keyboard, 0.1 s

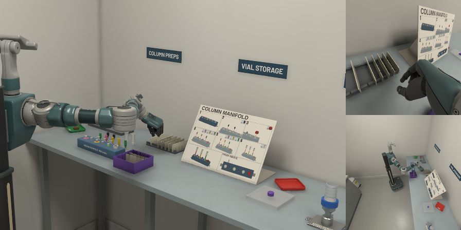R -66 682 2098, 4 94 35, 100 -1 -8, 3, tips 15 34 125, 16 60 126, 7 44 72, -10 40 66, -21 40 59. Base. Camera 1633, 1 27 96, 100 -3 0

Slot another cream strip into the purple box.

> d11 w20 e6 j1
